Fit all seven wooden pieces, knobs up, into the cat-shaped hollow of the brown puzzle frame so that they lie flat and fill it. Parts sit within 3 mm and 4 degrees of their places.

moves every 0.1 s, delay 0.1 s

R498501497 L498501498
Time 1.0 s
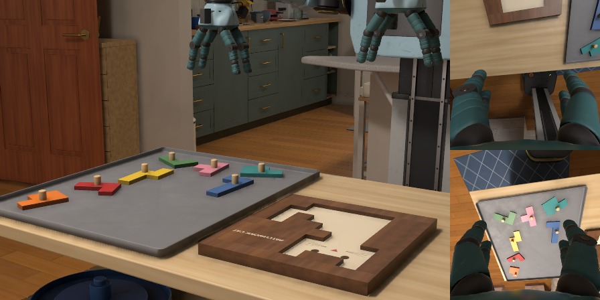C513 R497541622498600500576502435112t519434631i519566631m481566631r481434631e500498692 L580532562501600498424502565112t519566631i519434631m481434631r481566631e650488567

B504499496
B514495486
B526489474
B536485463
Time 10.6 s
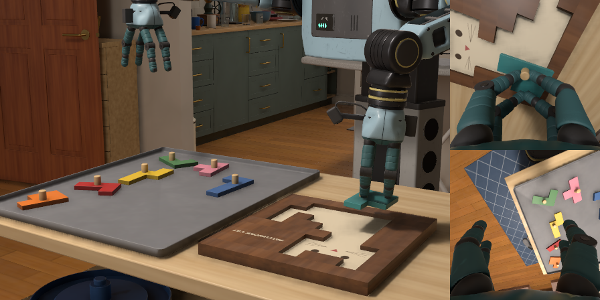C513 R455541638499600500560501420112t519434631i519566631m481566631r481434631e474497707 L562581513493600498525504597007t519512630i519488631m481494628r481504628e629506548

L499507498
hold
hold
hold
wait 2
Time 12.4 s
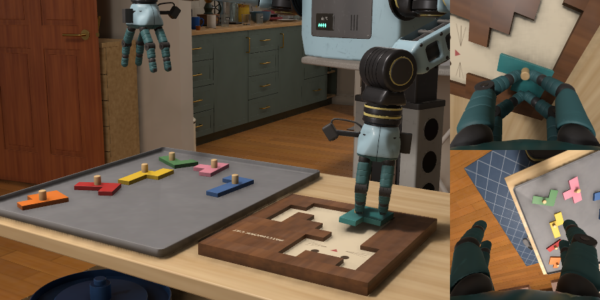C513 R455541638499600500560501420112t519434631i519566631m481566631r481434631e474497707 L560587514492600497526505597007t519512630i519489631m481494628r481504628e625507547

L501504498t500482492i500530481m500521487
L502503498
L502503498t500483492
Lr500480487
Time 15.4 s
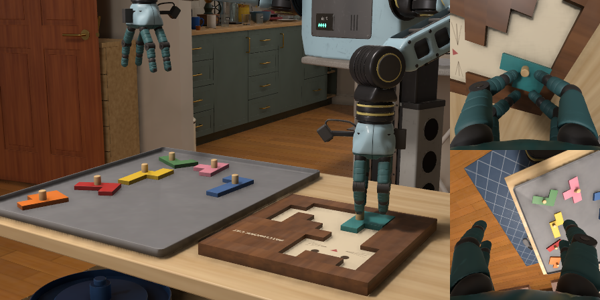C513 R455541638499600501560501420112t519434631i519566631m481566631r481434631e474497707 L560585515500600495527505596025t519522631i519481631m481485630r481515630e623506546

L469489533501509500500
L460493543501511499500m500498500e482491498
L454496550502513499500e473489498
L451498554502514499500
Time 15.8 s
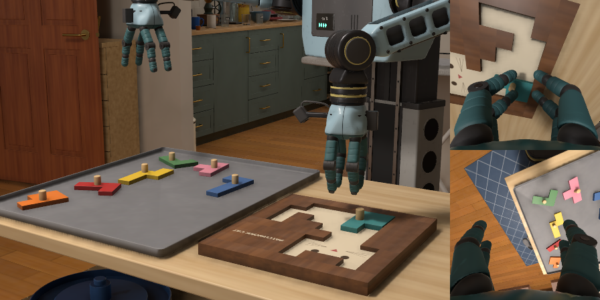C513 R455541638499600501560501420112t519434631i519566631m481566631r481434631e474497707 L549580528500600496537504593024t519520631i519480631m481481631r481519631e620504546

L450500556502514500500
L450501557502514500500
L450503557503514500500
L450503557502514500500e447494511
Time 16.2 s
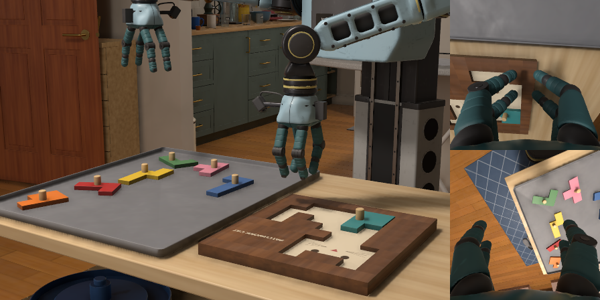C513 R455541638499600501560501420112t519434631i519566631m481566631r481434631e474497707 L531579548500600497553502585024t519520631i519480631m481480631r481520631e606503546

L453504553502513500500
L457504547502511501500
L466505538502508501500
L474505528501506501500
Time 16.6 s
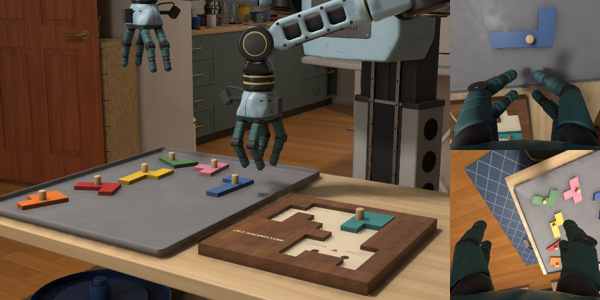C513 R455541638499600501560501420112t519434631i519566631m481566631r481434631e474497707 L515580567501600499565500576024t519520631i519480631m481480631r481520631e588503550

L485504516
hold
hold
L499502498501500500500
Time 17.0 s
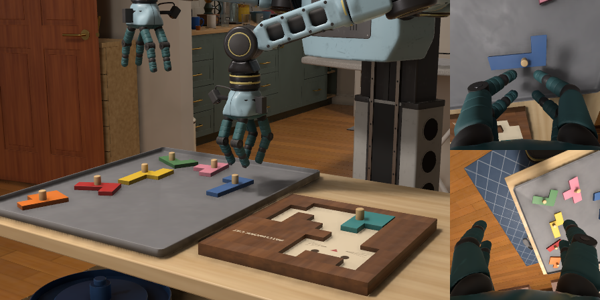C513 R455541638499600500560501420112t519434631i519566631m481566631r481434631e474497707 L510581573500600499568500573024t519520631i519480631m481480631r481520631e581504553

hold
hold
L496512500
L494522501
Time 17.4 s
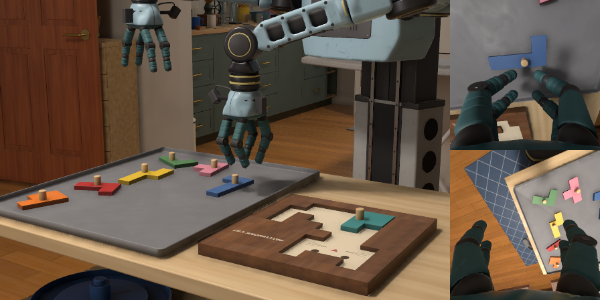C513 R455541638499600500560501420112t519434631i519566631m481566631r481434631e474497707 L510582573500600500568500573024t519520631i519480631m481480631r481520631e580505554

L495526502
L497523500t500499500i500501500
L498517499t500495498i500507498m500506498r500494498
L499512498t500495500i500505500m500504500r500496500
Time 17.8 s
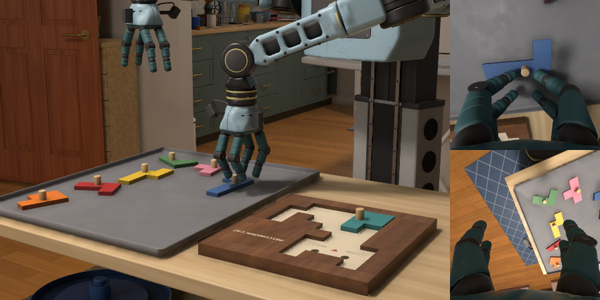C513 R455541638499600500560501420112t519434631i519566631m481566631r481434631e474497707 L509589574501600500568500573023t519520631i519481631m481480631r481519631e578508555

L499508499t500495500i500505500
L499506499t500497501i500503501m500502501r500498501
L499504499t500496500i500504500m500503500r500497500
Lt500499500i500505500m500504500r500496500
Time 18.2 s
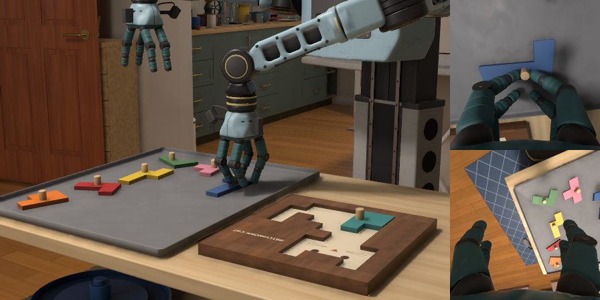C513 R455541638499600500560501420112t519434631i519566631m481566631r481434631e474497707 L509591574500600500568500573012t519514631i519486631m481485631r481515631e577510555

Li500500499m500504501r500496501
Lt500501500m500504501r500496501
Lt500492497i500512495m500509496r500491496
L499501499t500481491i500528486m500523486r500477486
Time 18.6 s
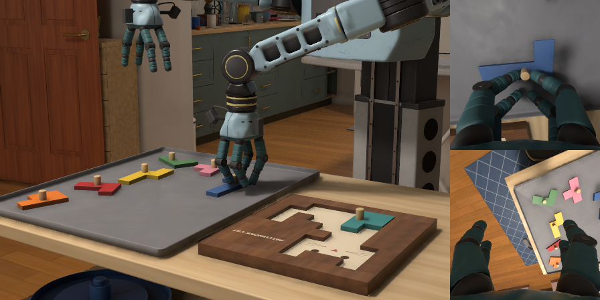C513 R455541638499600500560501420112t519434631i519566631m481566631r481434631e474497707 L509591574500600500568500573012t519514631i519486631m481489631r481511631e578510555

L499493499t500474486i500537476m500532477r500468477
L499484499t500476487i500534478m500526482r500474482
L499474498i500534479m500525483r500475483
L499470498r500476483
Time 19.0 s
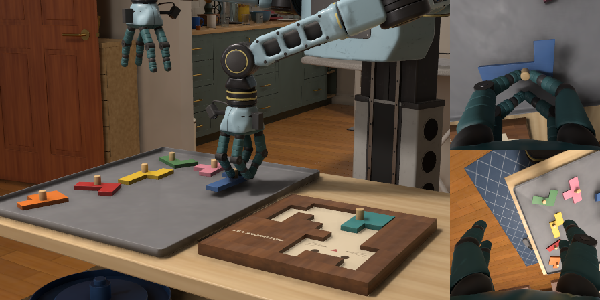C513 R455541638499600500560501420112t519434631i519566631m481566631r481434631e474497707 L509587574500600500568500573007t519512630i519489630m481495628r481505628e578509555

L499474498t500477488i500533479m500524483
L499481498
L499491499
L499497499
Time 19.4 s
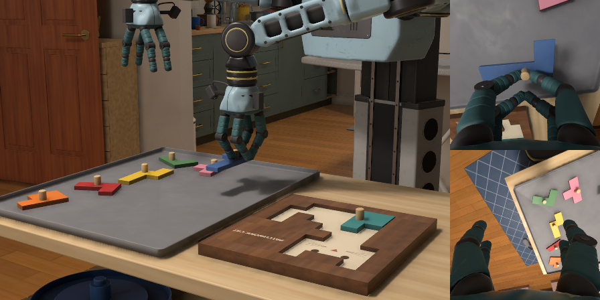C513 R455541638499600500560501420112t519434631i519566631m481566631r481434631e474497707 L509578574500600500568500573007t519512630i519489631m481495628r481505628e580504554

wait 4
L499501499
hold
hold
L502501493500491500500e502489500
L506500486500480501500
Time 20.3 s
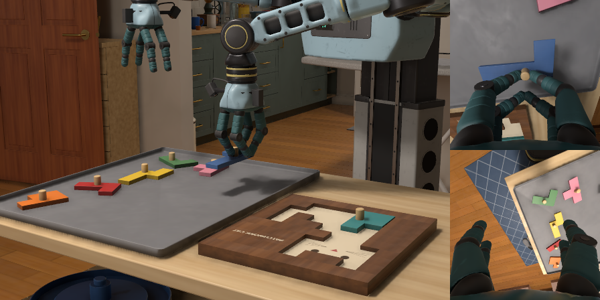C513 R455541638499600500560501420112t519434631i519566631m481566631r481434631e474497707 L509577574500600500568500573007t519512630i519489631m481495628r481505628e580504554

L512500477500466501500
L515500471500455501500
L518500467500449501500
L518501465500447501500
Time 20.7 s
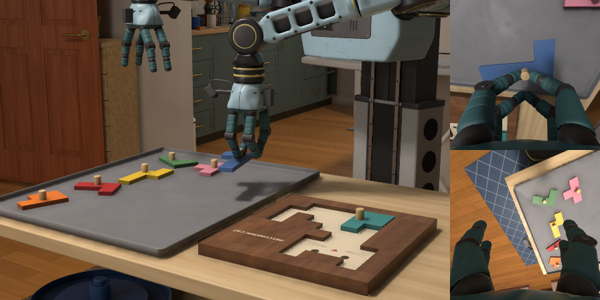C513 R455541638499600500560501420112t519434631i519566631m481566631r481434631e474497707 L512577567499600499538501593007t519512630i519489631m481495628r481505628e585502551

L519501464499446501500
L519502464499446501500e521491494
L519502464498446501500e519491495
L519502464498447500500e518492496
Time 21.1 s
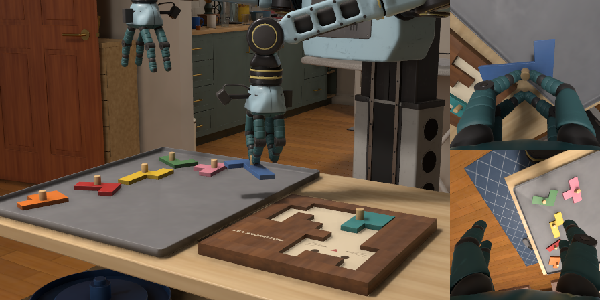C513 R455541638499600500560501420112t519434631i519566631m481566631r481434631e474497707 L520577555498600498472502596007t519512630i519489631m481495628r481505628e593502548

L519502464499447500500e515492497
L518502464499446500500
L518501464499446499500
L518501464498446499500
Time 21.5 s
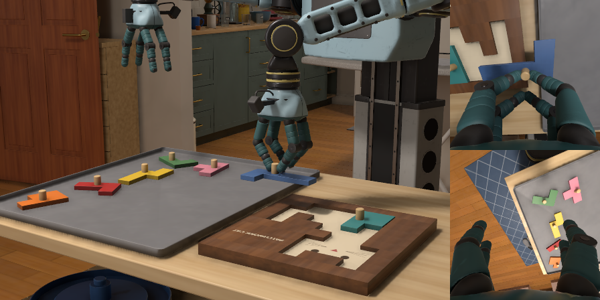C513 R455541638499600500560501420112t519434631i519566631m481566631r481434631e474497707 L527577543500600496419503558007t519512630i519489631m481495628r481505628e599501547

L519502464498447499500
L519503464499447499500
L518503463499446498500
L517503464499447498500
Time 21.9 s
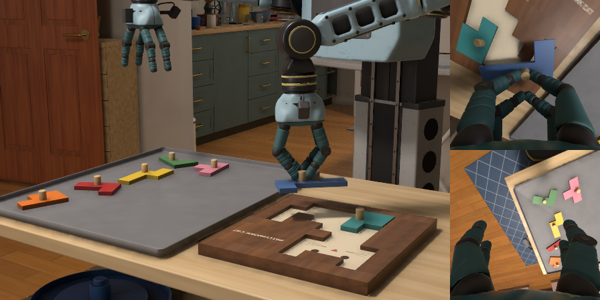C513 R455541638499600500560501420112t519434631i519566631m481566631r481434631e474497707 L534577530504600495400504495007t519512630i519489631m481495628r481505628e602501546

L514505469499451498500
L512507474499457499500e503494500
L508509481500467499500e501495500
L505510487500477499500
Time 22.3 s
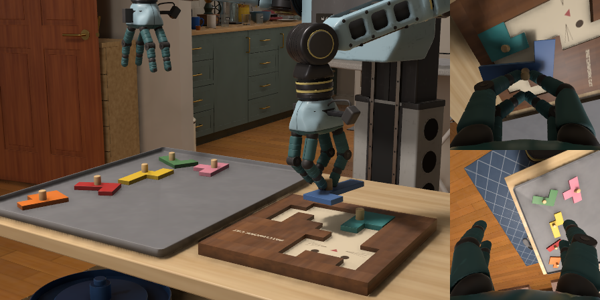C513 R455541638499600500560501420112t519434631i519566631m481566631r481434631e474497707 L540578520508600498422505437007t519512630i519489631m481495628r481505628e602503546

L502515492500488499500
L500520495
L498521497
L498518497
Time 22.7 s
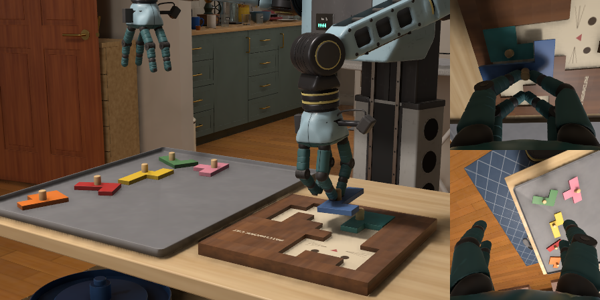C513 R455541638499600500560501420112t519434631i519566631m481566631r481434631e474497707 L542582517509600500437506423007t519512630i519489631m481495628r481505628e600505547

hold
L499506497
hold
hold
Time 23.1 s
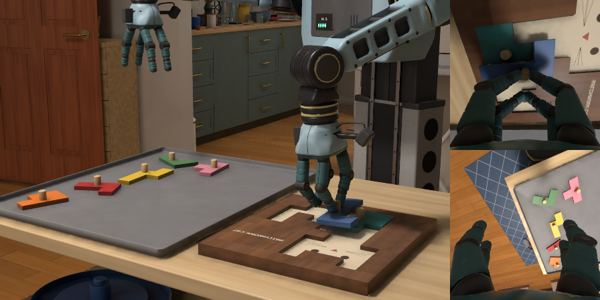C513 R455541638499600500560501420112t519434631i519566631m481566631r481434631e474497707 L542586517509600500437506423007t519512630i519489631m481495628r481505628e599506547

hold
hold
hold
L498503497
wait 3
L499504497500499499500
L499505497500498498500
L498506498
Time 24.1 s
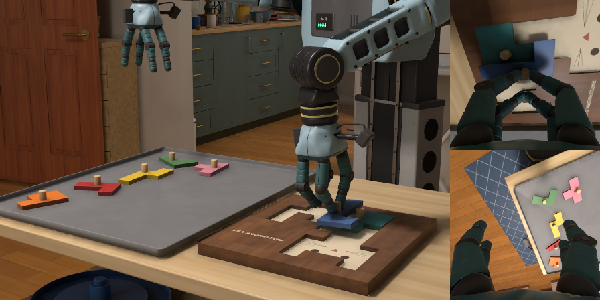C513 R455541638499600500560501420112t519434631i519566631m481566631r481434631e474497707 L542586517510600500437506422007t519512630i519489631m481495628r481505628e599507547

L498507498
L498506498
L498505497
L496504496
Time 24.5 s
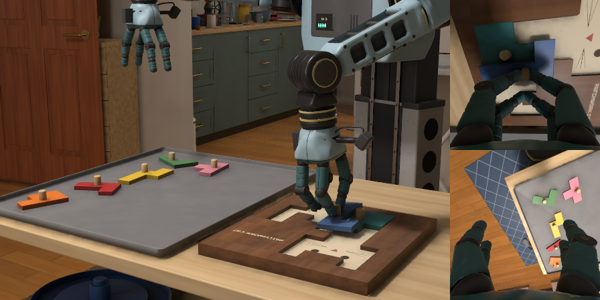C513 R455541638499600500560501420112t519434631i519566631m481566631r481434631e474497707 L542588517511599500438507422007t519512630i519489631m481495628r481505628e598507547

L495503496
L495503496
hold
L498504497500500502500
